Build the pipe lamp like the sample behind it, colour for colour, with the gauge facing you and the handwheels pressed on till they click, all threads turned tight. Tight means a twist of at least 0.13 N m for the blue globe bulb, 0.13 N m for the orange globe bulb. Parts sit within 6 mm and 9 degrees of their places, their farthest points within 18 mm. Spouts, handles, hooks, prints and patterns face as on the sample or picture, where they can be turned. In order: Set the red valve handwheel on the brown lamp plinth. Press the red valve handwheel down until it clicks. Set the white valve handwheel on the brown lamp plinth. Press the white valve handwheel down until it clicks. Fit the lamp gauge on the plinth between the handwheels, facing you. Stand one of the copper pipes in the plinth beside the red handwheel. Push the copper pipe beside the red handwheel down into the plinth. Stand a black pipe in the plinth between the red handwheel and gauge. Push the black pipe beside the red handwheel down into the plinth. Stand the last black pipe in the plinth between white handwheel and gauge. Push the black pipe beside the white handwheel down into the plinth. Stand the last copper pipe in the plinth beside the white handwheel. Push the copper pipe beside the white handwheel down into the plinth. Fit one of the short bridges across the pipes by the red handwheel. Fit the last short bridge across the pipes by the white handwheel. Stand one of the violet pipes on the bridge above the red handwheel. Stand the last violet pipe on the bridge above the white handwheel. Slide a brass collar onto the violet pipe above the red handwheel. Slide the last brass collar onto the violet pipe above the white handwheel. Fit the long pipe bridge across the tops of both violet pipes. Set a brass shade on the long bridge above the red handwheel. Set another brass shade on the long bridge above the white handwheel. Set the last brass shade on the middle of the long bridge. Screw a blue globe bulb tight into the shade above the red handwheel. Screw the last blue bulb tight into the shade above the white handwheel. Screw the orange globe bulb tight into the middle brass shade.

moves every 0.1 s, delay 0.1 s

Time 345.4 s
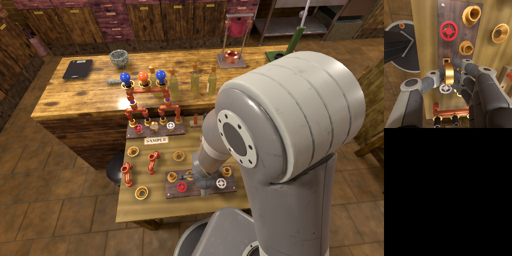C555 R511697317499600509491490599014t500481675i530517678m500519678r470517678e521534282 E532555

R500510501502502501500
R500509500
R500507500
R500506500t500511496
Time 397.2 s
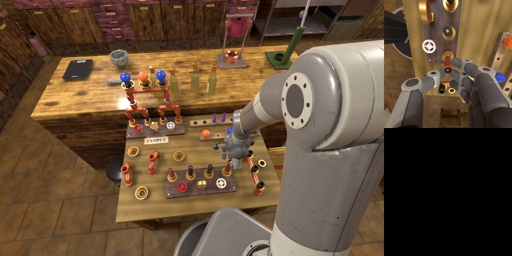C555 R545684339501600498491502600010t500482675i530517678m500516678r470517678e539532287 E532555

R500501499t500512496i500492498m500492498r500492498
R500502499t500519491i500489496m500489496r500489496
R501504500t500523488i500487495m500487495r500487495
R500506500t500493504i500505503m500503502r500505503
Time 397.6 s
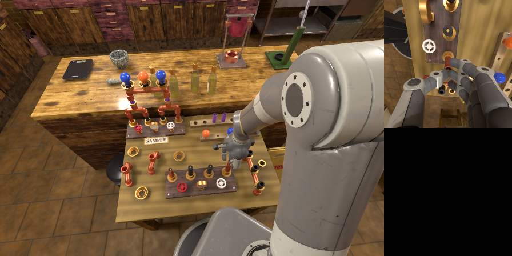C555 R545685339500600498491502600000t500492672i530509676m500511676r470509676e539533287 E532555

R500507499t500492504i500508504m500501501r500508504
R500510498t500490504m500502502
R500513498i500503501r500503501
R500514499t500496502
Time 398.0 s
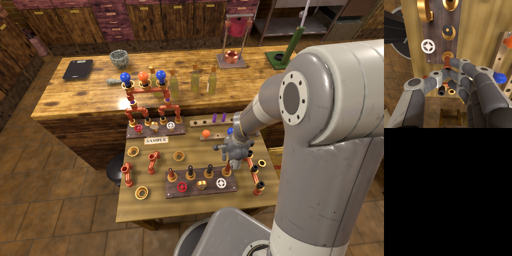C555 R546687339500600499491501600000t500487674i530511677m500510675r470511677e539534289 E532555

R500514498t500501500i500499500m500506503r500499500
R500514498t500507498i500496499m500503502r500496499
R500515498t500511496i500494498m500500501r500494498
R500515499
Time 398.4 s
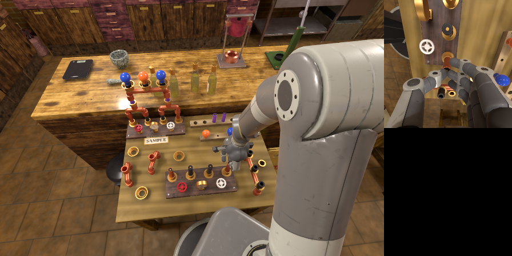C555 R546691339501600499491501600000t500487675i530510677m500509675r470510677e539536293 E532555

R500514499t500507497i500498499m500500501r500498499
R500514499t500504498i500501500m500501502r500501500
R500515499t500503499m500502503
Rm500501503
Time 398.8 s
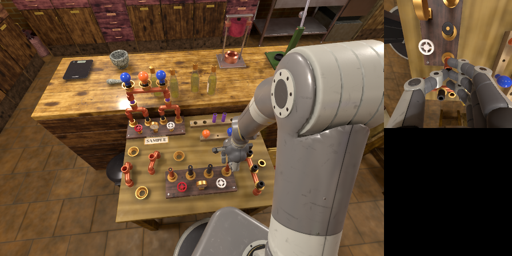C555 R546692339501600499491501600000t500489673i530508676m500509674r470508676e539536294 E532555

Rt500508497i500499499m500499502r500499499
Rt500510496i500497499m500498502r500497499
R500513499
R500509499t500502499i500504501m500504503r500504501
R500503499t500488502i500518503m500515504r500517503
R498491500500496500500t500477503i500521503m500517504r500521503
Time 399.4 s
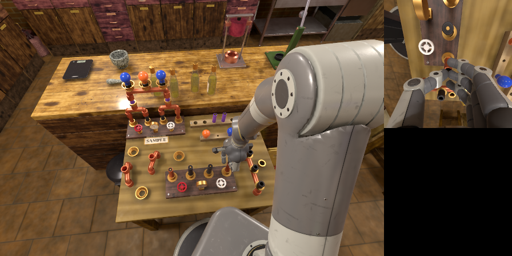C555 R546692339500600498491502600000t500489673i530508676m500509674r470508676e539536293 E532555

R493481501501492500500t500478502i500521501m500519504r500521501
R477480502501486500500t500485501i500513500m500516502r500513500
R460486505502481501500m500509501
R451493507502482501500
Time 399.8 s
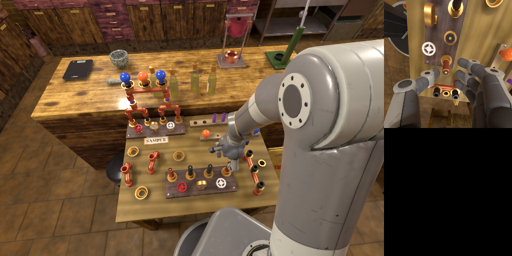C555 R538685340500600500474500597039t500467676i530531678m500530678r470531678e538533287 E532555

R449498507501485500500m500501500
R449500506501487500500
R449501507501487501500
R449502507501486502500
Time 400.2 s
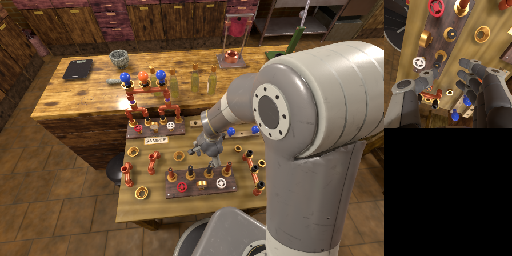C555 R516684343500600502453498588043t500466676i530533678m500532678r470532678e531533286 E532555

R449502507502484502500e480508504
R450501507502484502500
R449501507502484502500
R450502507501484502500
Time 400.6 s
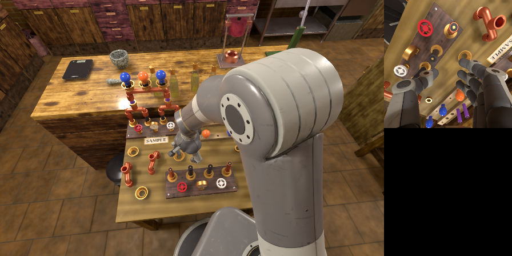C555 R493685346497600504433495574043t500466676i530533678m500532678r470532678e523537289 E532555

R450502507501484502500
R449502507502486502500
R449504506502487502500
R450508506501486502500
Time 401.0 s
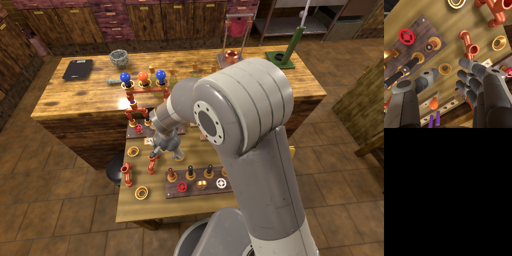C555 R470686349494600505418492556043t500465676i530533678m500533678r470532678e515543292 E532555

R453512507501484502500
R462516506501482502500
R473519504501482502500
R486516502501486503500
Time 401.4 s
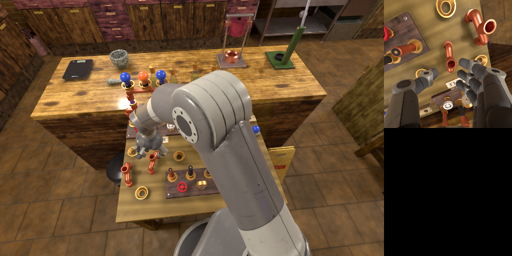C555 R449693352491600503405490530043t500466676i530533678m500533678r470532678e505554301 E532555

R496511501501492502500
R500505500500496501500
R500501500
hold
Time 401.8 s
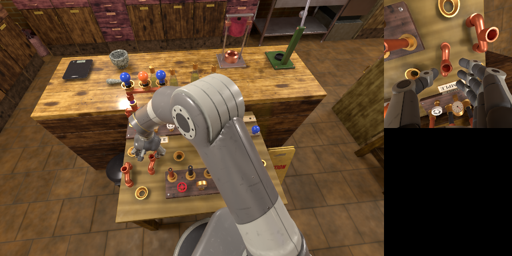C555 R448696352489599502403489522043t500466676i530533678m500533678r470532678e506557303 E532555

hold
R500504500
R500509500501500501500
R500516500
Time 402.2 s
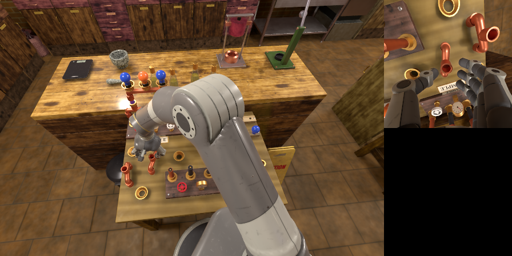C555 R448697353489599503403488522043t500466676i530533678m500533678r470532678e506557304 E532555

R501521500500499500500
R500524500
R500524500
R500520499
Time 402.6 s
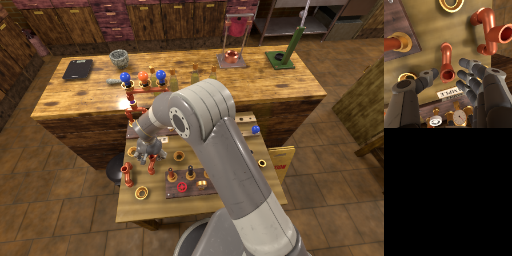C555 R448707353488599503403488521043t500466676i530533678m500533678r470532678e504562307 E532555

R501516499
R501512500
R500508500
R500504500
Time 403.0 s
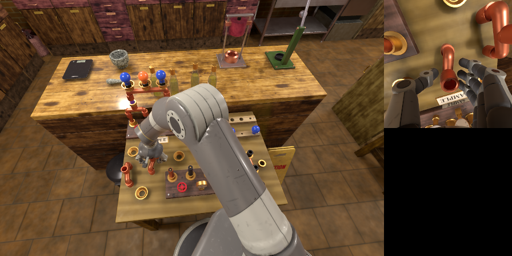C555 R448714353488599503403488521043t500466676i530533678m500533678r470532678e502567309 E532555

hold
hold
Rt500504500i500496500m500495500r500496500
R500499500t500512500i500488500m500488500r500488500
R500499499500501500500m500488500
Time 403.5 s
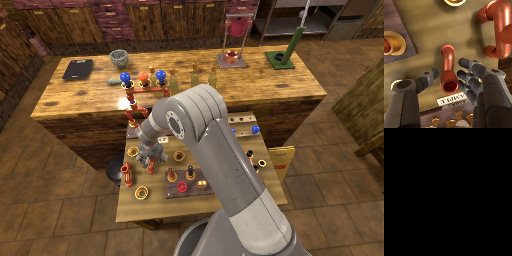C555 R448714353488599503403488521039t500467676i530531678m500530678r470530678e501568310 E532555

Rt500512500i500488500m500489500r500488500
Rt500504499i500498499m500497499r500498499
Rt500513495i500495498m500493497r500495498
Rt500524489i500490496m500488495r500489496
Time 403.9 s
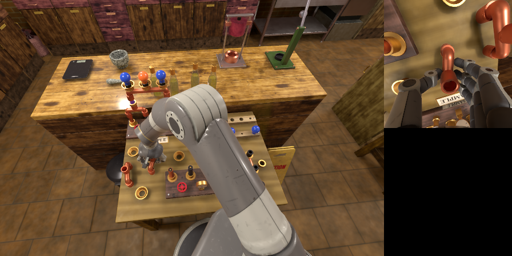C555 R448714352488599503403488522022t500476676i530521678m500521679r470521678e501568309 E532555

Rt500528486i500486495m500485494r500486495
R501499500t500526487m500485494
R501498500t500527488i500484495m500483494r500484495
R500495500
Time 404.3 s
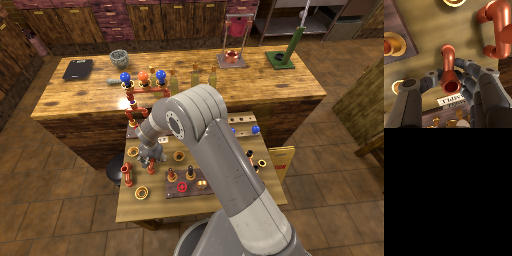C555 R448714352488599503403488522019t500478675i530521677m500521678r470521678e501568309 E532555

R500489499
R501479499500505500500
R502470499500511500500e500478482
R505461497500518500500
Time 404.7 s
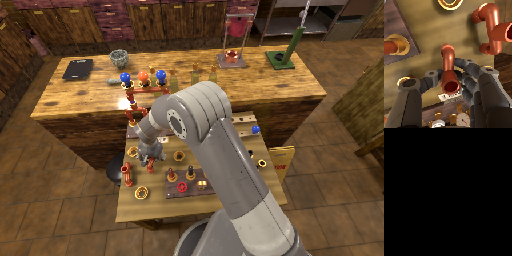C555 R448707352488599504405488527019t500478675i530521678m500521678r470520678e502564307 E532555

R508456494500522500500
R515455491500525500500
R521458489499528500500
R528465485499529499500
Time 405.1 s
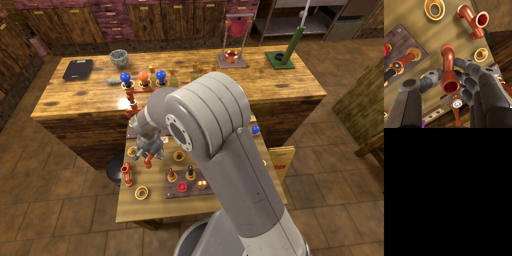C555 R453688349490599508420487559019t500478675i530521678m500521678r470520678e504550294 E532555

R534473481499529499500
R539481479500526500500
R542486479500522499500
R542490479499520499500
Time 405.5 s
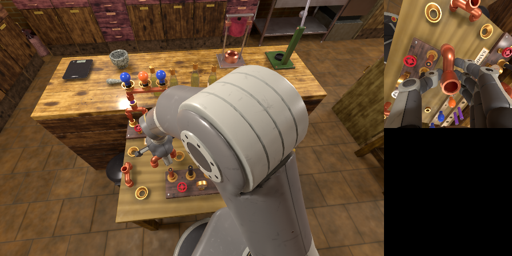C555 R471677340494599511455487588019t500478675i530521678m500521678r470520678e513535277 E532555

R539494479499521499500
R531499484500520499500
R520504489500518499500
R509506495499513499500
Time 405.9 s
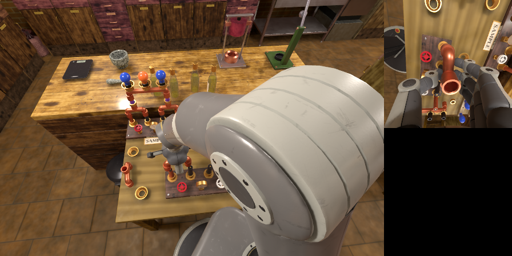C555 R485676333497599513484487598019t500478675i530521678m500521678r470520678e517530270 E532555

R503505499499507499500
R501503500500503499500
hold
hold
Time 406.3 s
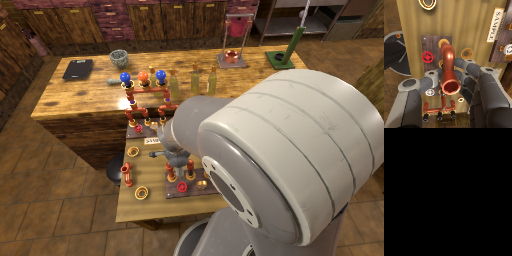C555 R486677332499599512491488599019t500478675i530521678m500521678r470520678e516531270 E532555

R500499500
R500500500
R499504500501499501500
R499509500
R500510500501499500500
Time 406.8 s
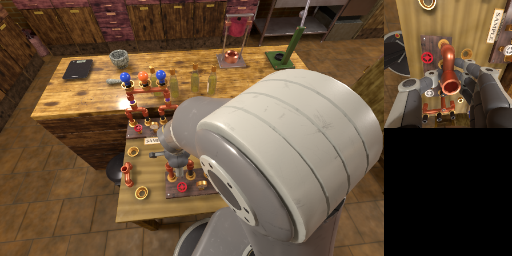C555 R486679332498599513490487599019t500478675i530521678m500521678r470520678e515531271 E532555

R500510499501499500500
R500508499
R501506500
R500504500
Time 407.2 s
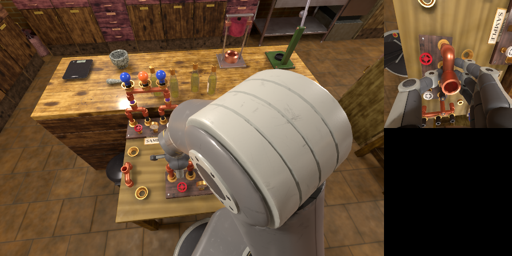C555 R486683332498599514489486598019t500478675i530520678m500521678r470520678e513533273 E532555

hold
hold
R500500499
hold
hold
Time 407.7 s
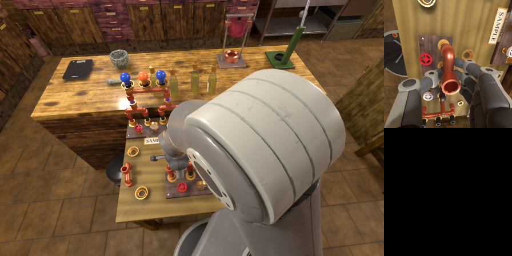C555 R486683332498599514489486598019t500478675i530520678m500521678r470520678e513533273 E532555

R500503500
R500507500
R500510500501501500500
R500511500
R500510500
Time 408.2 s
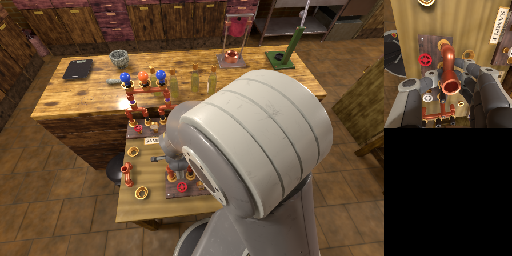C555 R486686332499599515490485598019t500478675i530520678m500521678r470520678e510535275 E532555

R500509500
R500506500
hold
hold
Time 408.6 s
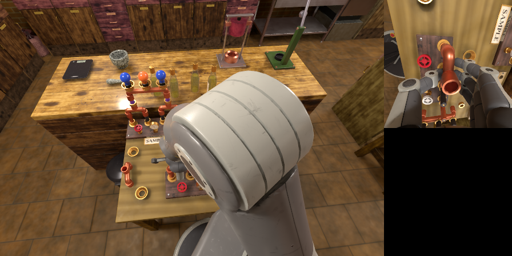C555 R486689332499599515490485598019t500478675i530521678m500521678r470520678e509536276 E532555

R499503500t500514495i500492497m500491497r500492497
R499502500t500501500i500499500m500499500r500499500
R499501500t500499500i500501500m500501500r500501500
Rt500497500i500502500m500503500r500503500
R500500500t500497500i500504500m500504500r500504500
R500497500t500492500i500509500m500509500r500509500
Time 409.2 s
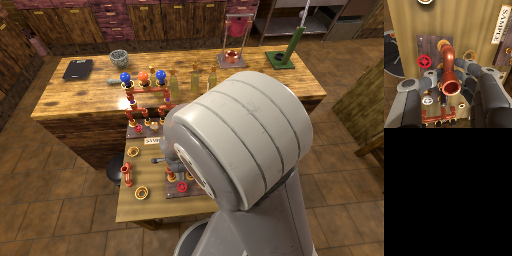C555 R486689332499599515490485598026t500475675i530523678m500524678r470524678e510536276 E532555

R500492500t500490500i500509500m500509500r500509500
R500487500t500493500
R501477500
R500468500500502500500t500498501
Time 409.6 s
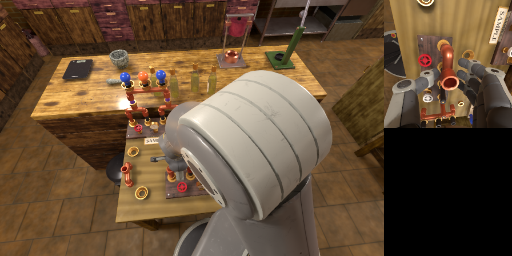C555 R486684332499599515490485598042t500467675i530532678m500532678r470532678e511534274 E532555

R498465500500508500500
R493468500499515499500
R478480501499523499500e486501486
R463492502499529500500e472509495
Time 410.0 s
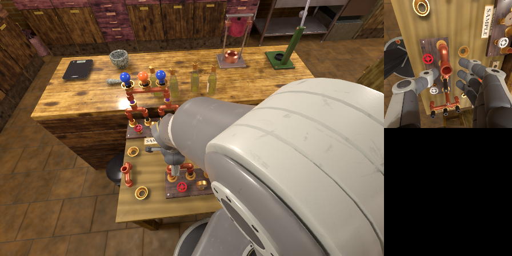C555 R483670332501599514507486599044t500465676i530532678m500533678r470532678e517529265 E532555

R453504502499528500500e466516504
R450512503500524500500e464521510
R450517503500521500500e464524512
R450519502500520501500e464527511
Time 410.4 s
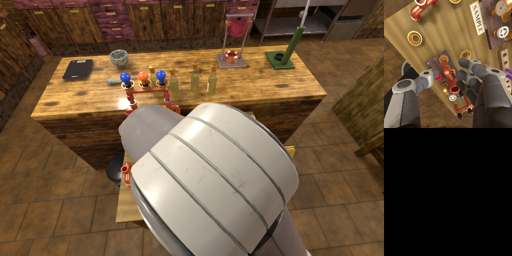C555 R462672333507599512546486588044t500465676i530532678m500533678r470532678e503535266 E532555

R450519502500521501500e467528512
R451519502500521501500e467530511
R452520503500519501500
R452521502500518501500
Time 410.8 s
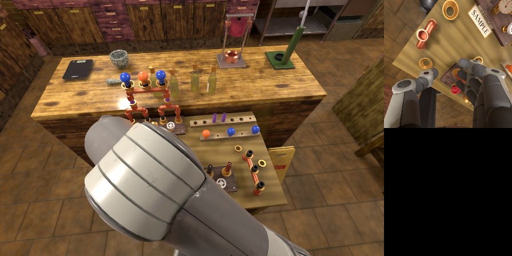C555 R440681334510599508571487569044t500465676i530532678m500533678r470532678e487548271 E532555

R452522502500519501500e473537511
R456523503501521502500e476539512
R467521503501522502500e480534507
R477518501500521501500
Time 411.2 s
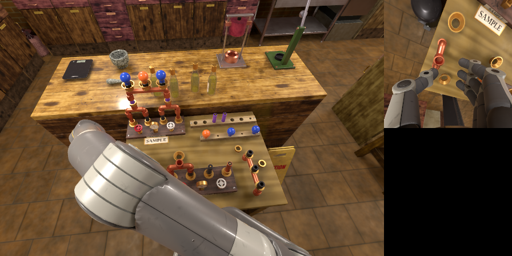C555 R419692335512599505591487539044t500465676i530532678m500533678r470532678e471569275 E532555

R488511501500515501500
R497506501500509501500
hold
R501500500501501501500
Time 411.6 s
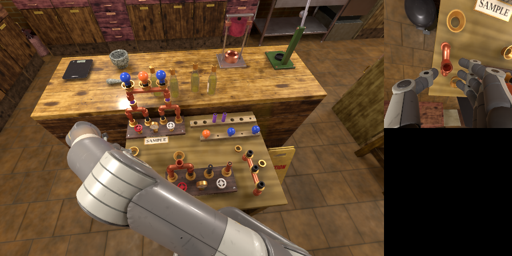C555 R415695336512599502596488524044t500465676i530532678m500533678r470532678e468575276 E532555

R500500500
hold
R501501500
R501504500
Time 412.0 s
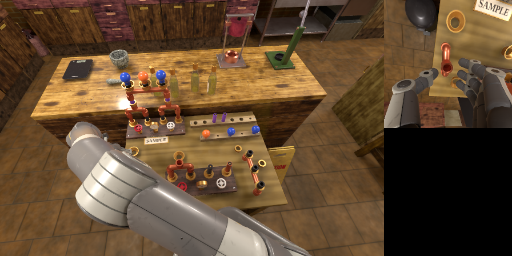C555 R415696336511599503596488523044t500465676i530532678m500533678r470532678e469575276 E532555

R501508500
R501516500
R501522500
R500525499
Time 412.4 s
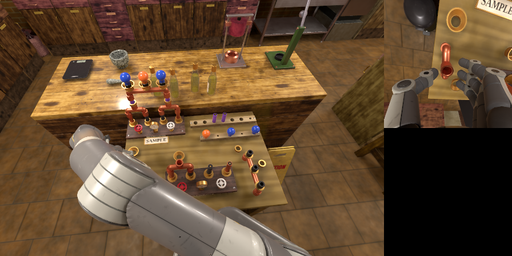C555 R416702336512599503596488524044t500465676i530532678m500533678r470532678e467578277 E532555

R500524500
R501520500
R501516500
R500512500
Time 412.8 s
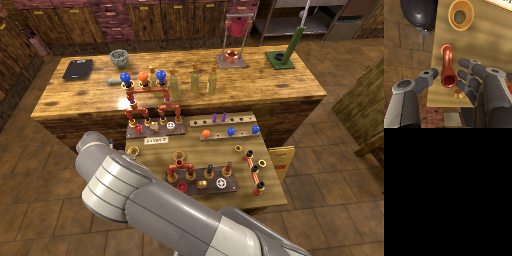C555 R416711336512599503596488524044t500465676i530532678m500533678r470532678e466583278 E532555

R500509500
R500504500
hold
hold
